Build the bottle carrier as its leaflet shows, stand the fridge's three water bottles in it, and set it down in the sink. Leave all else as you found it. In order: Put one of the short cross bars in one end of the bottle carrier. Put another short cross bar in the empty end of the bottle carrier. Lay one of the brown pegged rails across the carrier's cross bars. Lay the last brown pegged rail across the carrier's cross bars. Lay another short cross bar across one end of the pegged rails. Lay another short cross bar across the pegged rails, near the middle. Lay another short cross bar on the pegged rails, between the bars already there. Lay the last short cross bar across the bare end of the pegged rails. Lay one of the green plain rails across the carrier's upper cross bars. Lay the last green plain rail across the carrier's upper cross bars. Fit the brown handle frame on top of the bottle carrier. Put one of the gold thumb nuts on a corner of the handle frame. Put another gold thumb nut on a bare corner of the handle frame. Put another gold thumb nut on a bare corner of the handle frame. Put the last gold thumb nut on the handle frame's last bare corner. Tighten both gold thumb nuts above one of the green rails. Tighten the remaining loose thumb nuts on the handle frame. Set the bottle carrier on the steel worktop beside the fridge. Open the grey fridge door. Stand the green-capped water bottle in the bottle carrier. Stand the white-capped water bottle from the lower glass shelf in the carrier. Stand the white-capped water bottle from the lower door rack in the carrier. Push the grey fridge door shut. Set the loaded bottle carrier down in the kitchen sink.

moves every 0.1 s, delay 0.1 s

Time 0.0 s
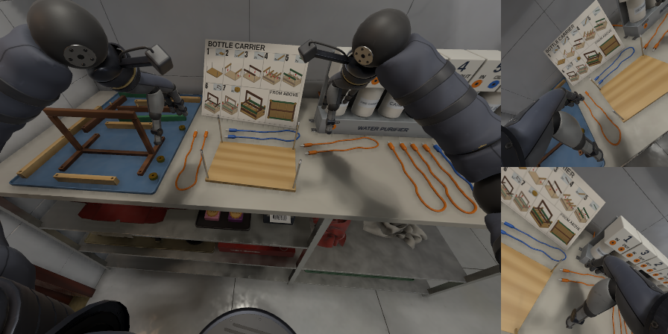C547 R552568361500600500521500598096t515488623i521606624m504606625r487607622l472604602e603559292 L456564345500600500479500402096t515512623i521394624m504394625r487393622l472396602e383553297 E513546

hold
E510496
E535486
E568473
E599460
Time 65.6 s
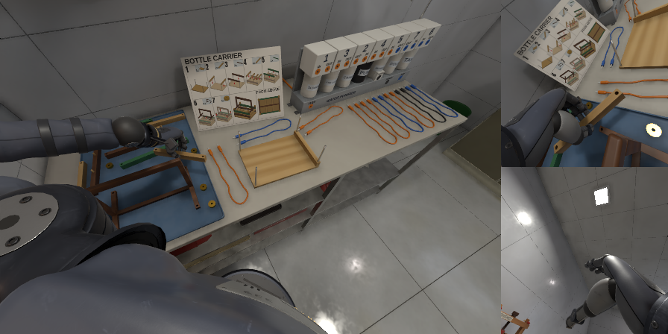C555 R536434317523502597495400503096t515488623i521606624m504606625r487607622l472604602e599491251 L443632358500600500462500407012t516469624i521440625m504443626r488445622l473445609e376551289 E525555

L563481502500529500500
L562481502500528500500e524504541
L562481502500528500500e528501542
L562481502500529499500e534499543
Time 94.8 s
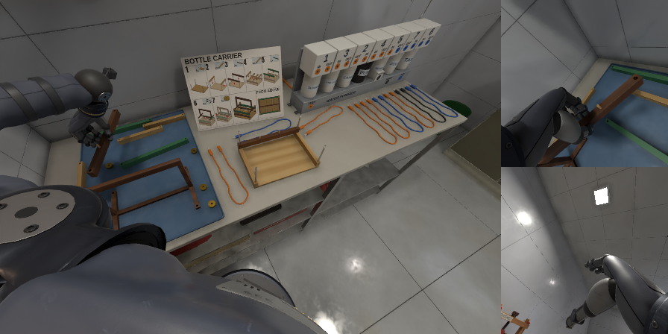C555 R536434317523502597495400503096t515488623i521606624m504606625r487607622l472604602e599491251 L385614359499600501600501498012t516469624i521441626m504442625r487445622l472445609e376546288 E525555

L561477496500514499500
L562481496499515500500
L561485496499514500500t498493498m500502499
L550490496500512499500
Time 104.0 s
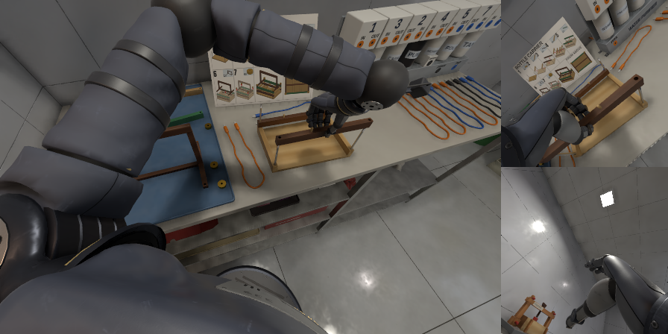C555 R536435317523502597495400503096t515488623i521606624m504606625r487607622l472604602e599491251 L553593346501600500513500401012t515469624i521441626m504443625r487445622l472445609e478528335 E525555

L500505500
L500505500
L500505500
L500504500
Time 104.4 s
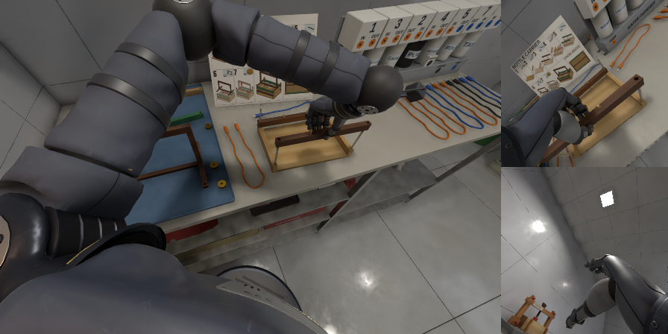C555 R536435317523502597495400503096t515488623i521606624m504606625r487607622l472604602e599491251 L553595346501600500513500401012t515469624i521441626m504443625r487445622l472445609e478529335 E525555

hold
hold
hold
L500508499
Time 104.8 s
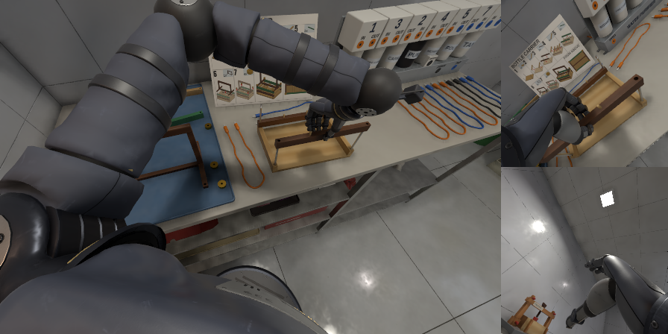C555 R536435317523502597495400503096t515488623i521606624m504606625r487607622l472604602e599491251 L553596346501600500513500401012t515469624i521441626m504443625r487445622l472445609e478530335 E525555

L500518499
L500531500e504515502
L500538500e505518502
L500537500e507519501
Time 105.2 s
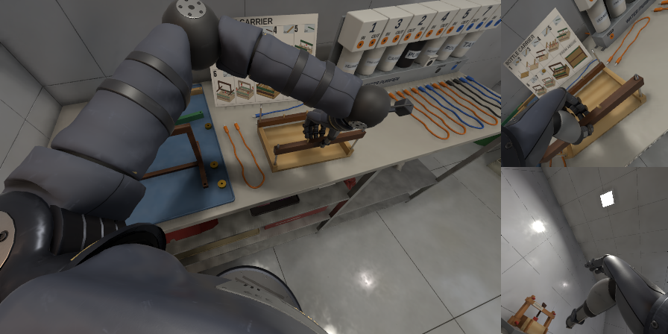C555 R536434317523502597495400503096t515488623i521606624m504606625r487607622l472604602e599491251 L553606346501600500513500401012t515469624i521441626m504443625r487445622l472445609e479534336 E525555

L499529500
L499519500
L500511499
L500505500
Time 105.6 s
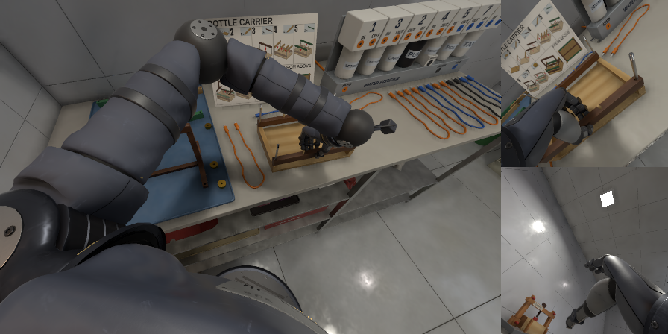C555 R536434317523502597495400503096t515488623i521606624m504606625r487607622l472604602e599491251 L553617346501600500513500401012t515469624i521441626m504443625r487445622l472445609e481540336 E525555

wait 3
Lt500497500i500502500m500501500
Lt500501500i500501500m500501500r500501500
Lt500501500i500498500m500498500r500498500l500498500
Lt500502500i500497500m500497500r500497500l500497500
Lt500503500i500495500m500495500r500495500l500495500
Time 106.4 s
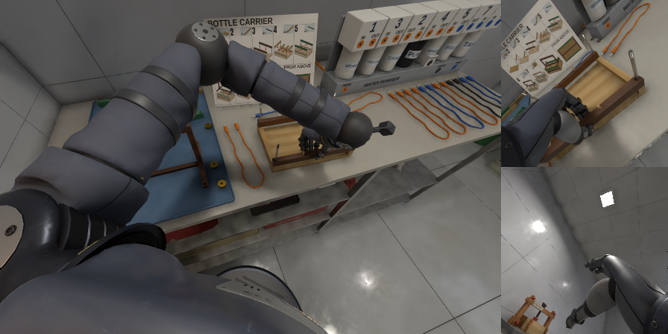C555 R536434317523502597495400503096t515488623i521606624m504606625r487607622l472604602e599491251 L553617346501600500513500401015t515471625i521441626m504442625r487445622l473445609e481541336 E525555

Lt500507500i500491500m500490500r500489500l500490500
Lt500505500i500491500m500490500l500486500
Lr500491500
Lr500495500l500493500
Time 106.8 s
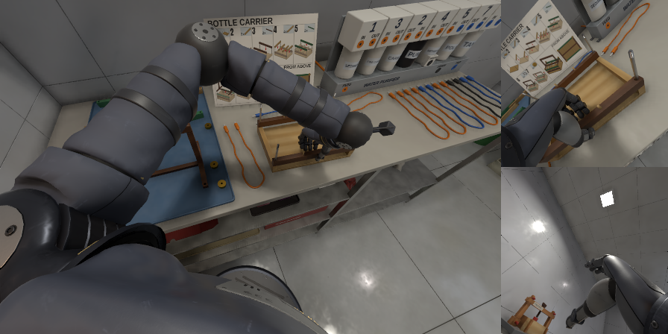C555 R536434317523502597495400503096t515488623i521606624m504606625r487607622l472604602e599491251 L553617346501600500513500401030t515477625i521432626m504432625r487434622l473434609e481541336 E525555

hold
hold
Lt500499500
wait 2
L500495500
L500487500
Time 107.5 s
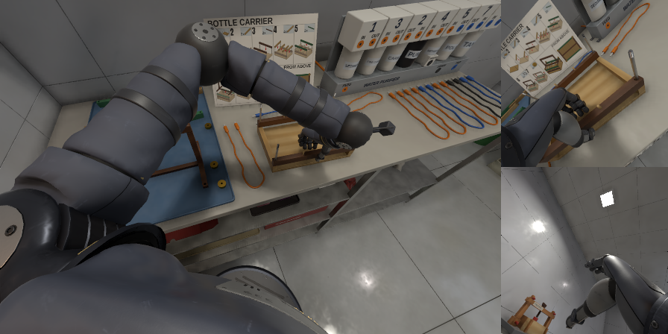C555 R536434317523502597495400503096t515488623i521606624m504606625r487607622l472604602e599491251 L553617346501600500513500401032t515477625i521429626m504430625r487430622l473427609e481541336 E525555

L499472500
L496454500e490473499
L483453502e478470501
L463467506e461477505
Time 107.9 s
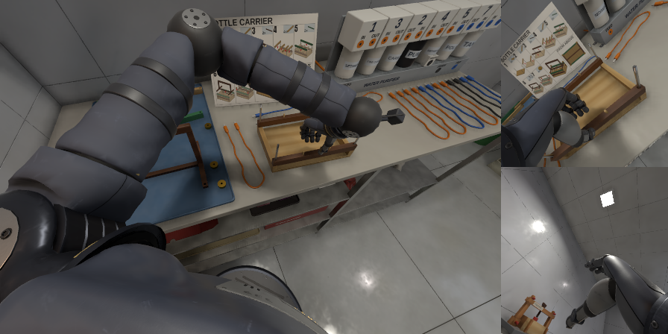C555 R536434317522502597495400503096t515488623i521606624m504606625r487607622l472604602e599491251 L552606346501600500513500401032t515477625i521429626m504430625r487430622l473427609e479535336 E525555

L446486508500499500500e448488508
L439499510e442495507
L437507510499499501500e440501504
L437509510499499501500e439503499
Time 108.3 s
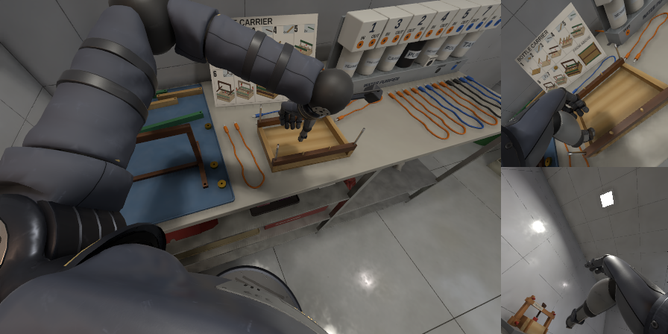C555 R536434317522502597495400503096t515488623i521606624m504606625r487607622l472604602e599491251 L533598349502600501514500401032t515477625i521429626m504430625r487430622l473427609e459529339 E525555

L438509510500499501500
L438509511
L439509515500498500500
L440509520e440510479
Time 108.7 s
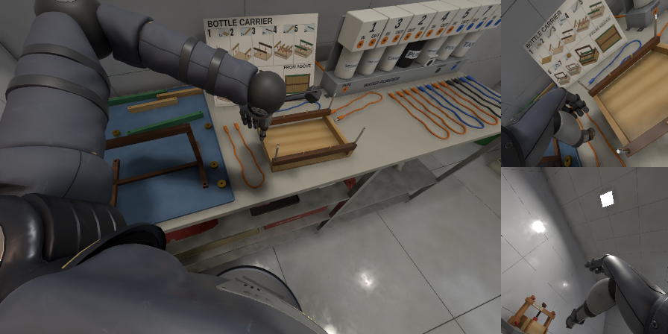C555 R536434317522502597495400503096t515488623i521606624m504606625r487607622l472604602e599491251 L506602353501600500515500401032t515477625i521429626m504430625r487430622l473427609e432531337 E525555

L443509525500499501500e445511476
L446508530500499501500e450513474
L449508537e459514475
L453507542500499500500e470512479
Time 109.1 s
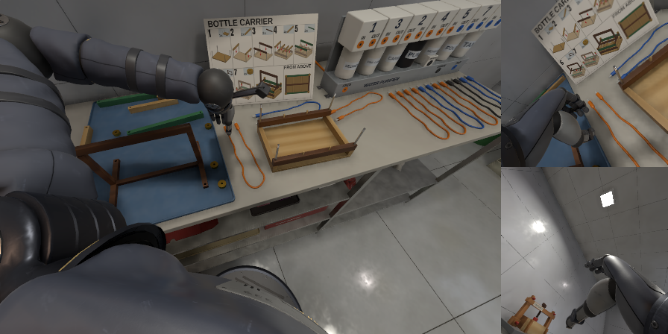C555 R536434317522502597495400503096t515488623i521606624m504606625r487607622l472604602e599491251 L482605363501600500517500401032t515477625i521429626m504430625r487430622l473427609e408536327 E525555

L456507546e479509484
L460507549500499501500
L463507551
L465507552501499500500
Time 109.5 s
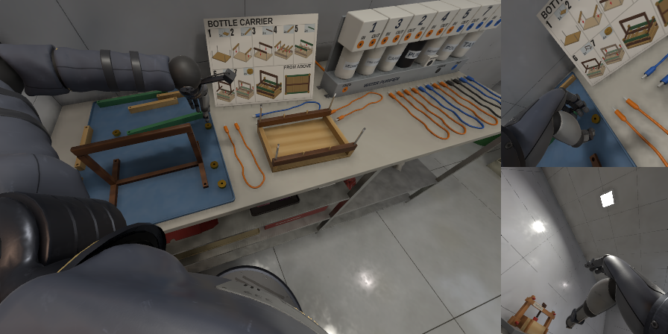C555 R536434317522502597495400503096t515488623i521606624m504606625r487607622l472604602e599491251 L462609383500600499518499402032t515477625i521429626m504430625r487430622l473427609e398540320 E525555

L465506553501498500500
L465506553e511499509
L466506553
L466506553501499500500
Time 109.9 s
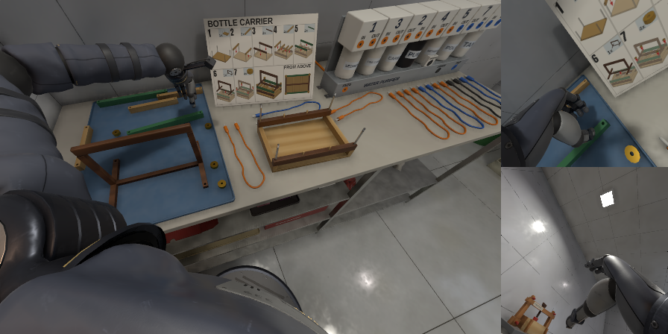C555 R536434317523502597495400503096t515488623i521606624m504606625r487607622l472604602e599491251 L447612405500600499520499402032t515477625i521429626m504430625r487430622l473427609e400542322 E525555

L467507551i500501500
L468506550
L473505543501499500500
L482504531
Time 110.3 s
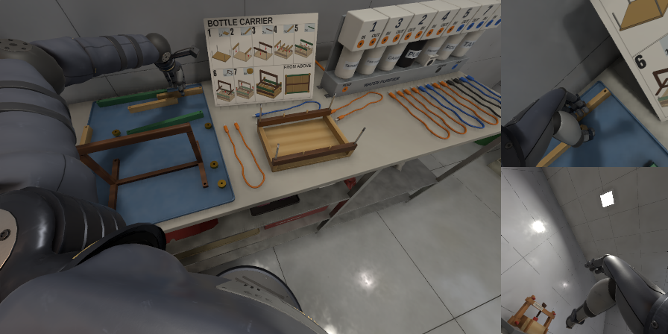C555 R536434317523502597495400503096t515488623i521606624m504606625r487607622l472604602e599491251 L432614426500600499520499402032t515477625i521430626m504430625r487430622l473427609e410545329 E525555

L491502518
hold
hold
hold
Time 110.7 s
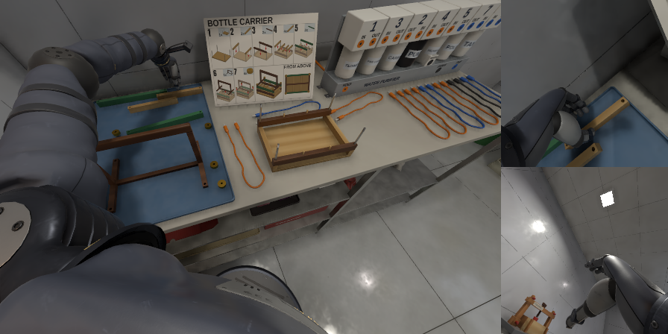C555 R536434317523502597495400503096t515488623i521606624m504606625r487607622l472604602e599491251 L426615435500600500521500402032t515477625i521430626m504430625r487430622l473427609e417549334 E525555

hold
hold
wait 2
L500506500
L499513501500499500500
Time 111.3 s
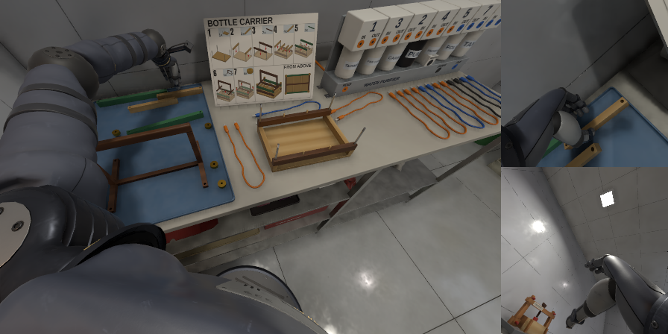C555 R536434317523502597495400503096t515488623i521606624m504606625r487607622l472604602e599491251 L426615435500600500521500402032t515477625i521430626m504430625r487430622l473427609e417549334 E525555

L499518501e507506504
L500519500
L500516500
L500514499
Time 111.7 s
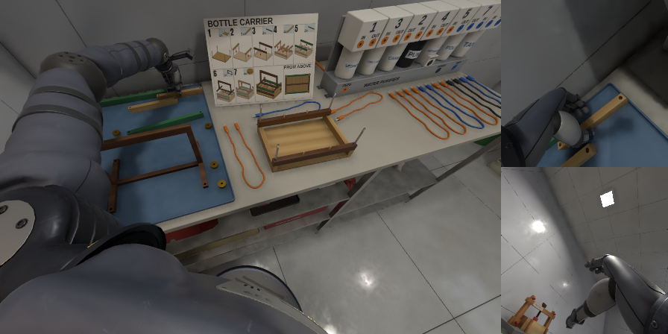C555 R536434317523502597495400503096t515488623i521606624m504606625r487607622l472604602e599491251 L426622435500600500522500402032t515477625i521430626m504430625r487430622l473427609e420552335 E525555

L500508500
hold
hold
hold
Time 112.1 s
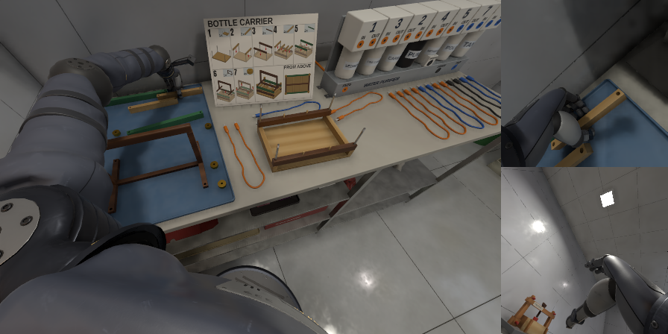C555 R536434317523502597495400503096t515488623i521606624m504606625r487607622l472604602e599491251 L426626435500600500522500402032t515477625i521430626m504430625r487430622l473427609e421555335 E525555

hold
Lt500494500i500506500m500504500r500505500l500504500
Li500507500m500505500r500506500
Lt500494499i500507499m500505500r500506499l500505500
Lt500494499i500507499m500505500r500506499l500505500
Li500506500m500505500r500506500l500505500
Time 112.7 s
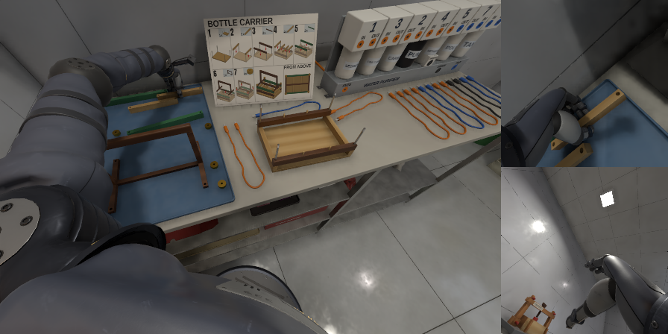C555 R536434317523502597495400503096t515488623i521606624m504606625r487607622l472604602e599491251 L426626435500600500522500402020t515471625i521437626m504434625r487435622l473431609e421555335 E525555

Lt500497500m500505500l500506500
Lt500502500i500499500m500505500r501505500l500506500
Lm500505500r500506500l500506500
Lm500505500r500505500l500506500
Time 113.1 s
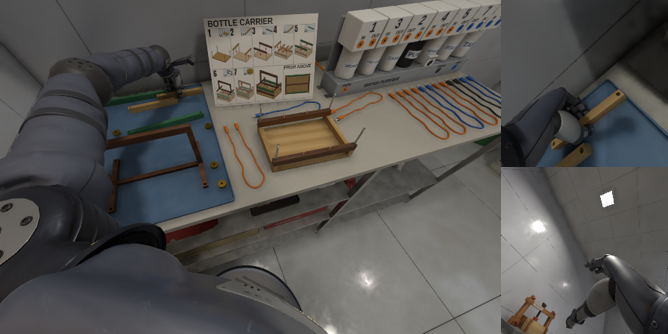C555 R536434317523502597495400503096t515488623i521606624m504606625r487607622l472604602e599491251 L426626436500600500522500402014t515469625i521440626m504440625r487442622l473439610e421555335 E525555

Lt500498500i500502500m500500499
Lt501492498i500505499m500500499
Lt501491498
Lm500502500r501502499l500501500
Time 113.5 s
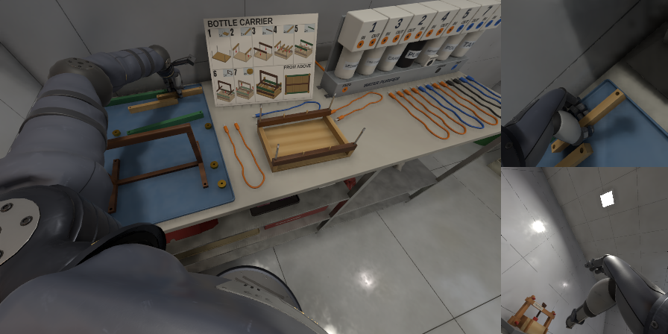C555 R536434317523502597495400503096t515488623i521606624m504606625r487607622l472604602e599491251 L426626436500600500522500402014t515470624i521441626m504442625r487446622l473444610e421555335 E525555

Lt500494499i500504499
hold
Lm500501499
hold
L500498499
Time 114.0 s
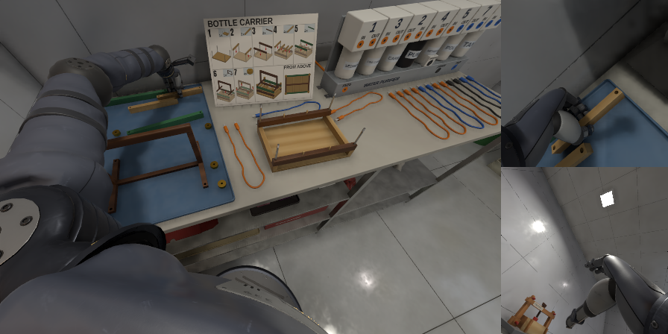C555 R536434317523502597495400503096t515488623i521606624m504606625r487607622l472604602e599491251 L426626436500600500522500402013t515470625i521441626m504443625r488446622l473445610e421555335 E525555

L501490498
L501480496500502501500
L504469483500507500500
L507462467500513500500
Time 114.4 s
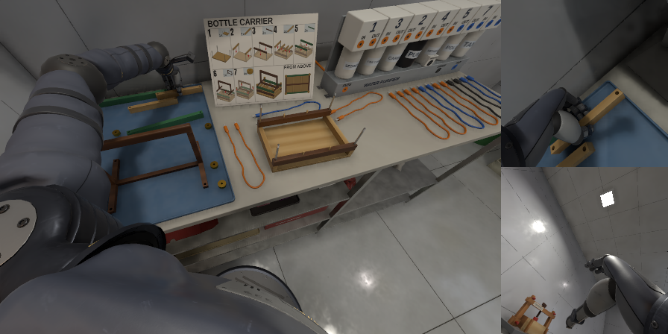C555 R536434317523502597495400503096t515488623i521606624m504606625r487607622l472604602e599491250 L426622435500600500521500402013t516470625i521441626m504443625r488446622l473445610e418552334 E525555

L509459455500518500500
L512461449499521500500
L519464448499522500500
L527468449499523500500e470497469
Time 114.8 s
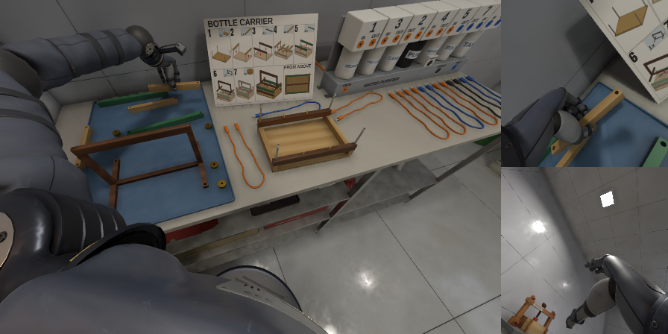C555 R536434317522502597495400503096t515488623i521606624m504606625r487607622l472604602e599491251 L430606418499600500498500400013t516470625i521441626m504443625r488446622l473445610e398544321 E525555

L537473454499522499500
L546478458499520499500
L552483463499519500500
L556486467499518500500r500501500
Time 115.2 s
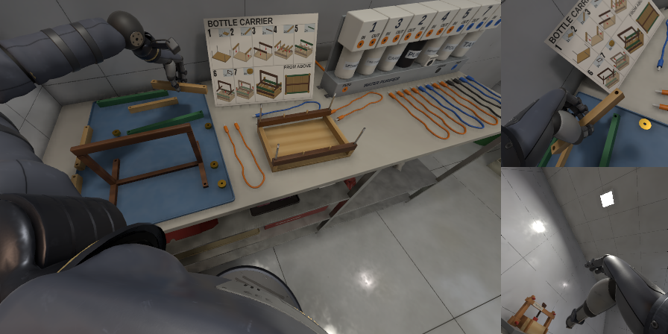C555 R536434317523502597495400503096t515488623i521606624m504606625r487607622l472604602e599491251 L444594399500600501467500405013t516470625i521441626m504443625r488446622l473445610e389543311 E525555

L559489469499517500500e510491511
L559490470499516500500e514487514
L559490470499516499500e516486515
L558490470500516499500e520487517
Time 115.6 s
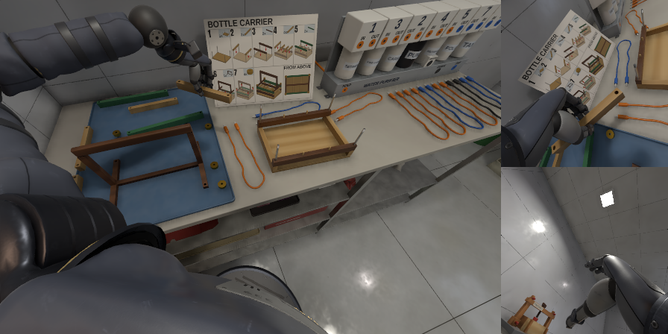C555 R536435317523502597495400503096t515488623i521606624m504606625r487607622l472604602e599491251 L469590385499600500445500417013t516470625i521441626m504443625r488446622l473445610e393540315 E525555

L559489472500516500500
L559490473500516500500
L561493477499516500500
L563495482499516499500e542485524
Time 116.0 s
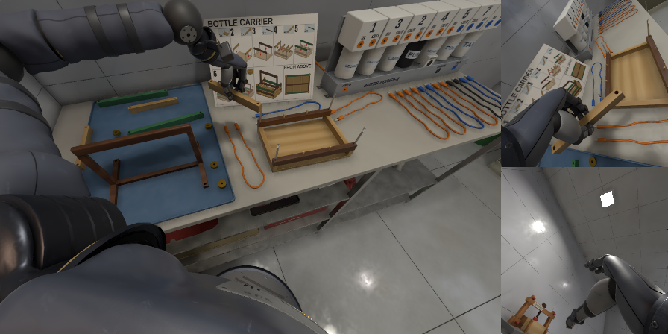C555 R536434317523502597495400503096t515488623i521606624m504606625r487607622l472604602e599491251 L494585373499600500427500432013t516470625i521441626m504443625r488446622l473445610e403534323 E525555

L565497489500515499500
L565499495500513500500
L565501501500512500500
L565502505500512499500e558501517
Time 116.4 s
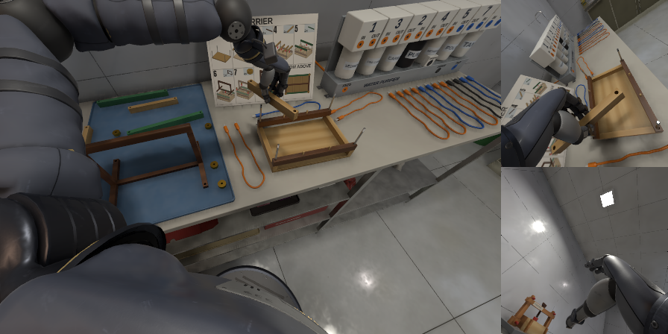C555 R536434317523502597495400503096t515488623i521606624m504606625r487607622l472604602e599491251 L521584368499600500414499449013t516470625i521441626m504443625r488446622l473445610e423530334 E525555

L565503507500512499500e561504513
L565504507500511499500e563508509
L564504508501511499500
L564504508501511500500
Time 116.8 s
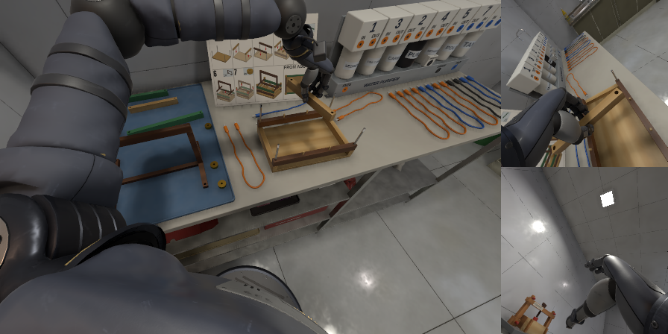C555 R536434317523502597495400503096t515488623i521606624m504606625r487607622l472604602e599491251 L549585370499600499406499465013t516470625i521441626m504443625r488446622l473445610e450531340 E525555

L560505508501511500500
L556506507501510500500
L539510506500507499500
L520515503
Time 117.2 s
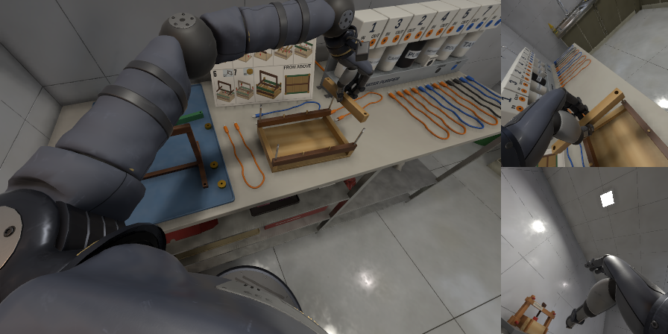C555 R536435317523502597495400503096t515488623i521606624m504606625r487607622l472604602e599491251 L575587373499600499402499481013t516470625i521441626m504443625r488446622l473445610e479540337 E525555

L505513503501501500500
L500506502
hold
hold
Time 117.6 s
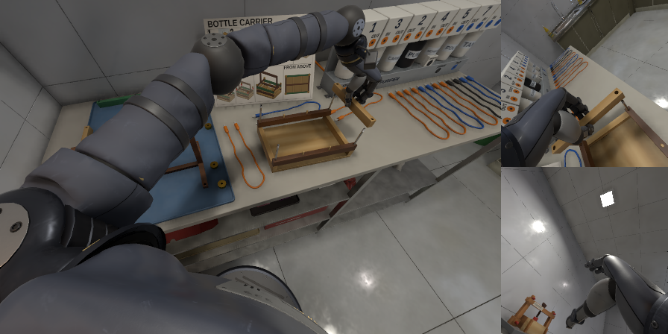C555 R536434317523502597495400503096t515488623i521606624m504606625r487607622l472604602e599491251 L580592374499600499401499485013t516470625i521441626m504443625r488446622l473445610e488544334 E525555

hold
Lt499494499
hold
hold
